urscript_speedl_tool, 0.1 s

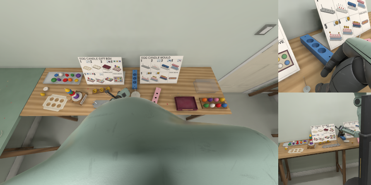R -164 794 397, -32 83 46, 82 0 57, 7, tips 19 37 149, 21 74 150, 8 53 90, -14 49 79. Base. Camera 1714, 0 90 44, 100 0 0

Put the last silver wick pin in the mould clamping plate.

speedl(in_tool([0.012, 0.009, 0.072, 0.00, 0.01, -0.05]), a=5)
rq_move(240)
set_thumb([0.000, 0.000, 0.000])
set_index([0.000, 0.000, 0.000])
set_middle([0.000, 0.000, 0.000])
set_ring([0.000, 0.000, 0.000])
set_base([0.000, 0.000, 0.00])
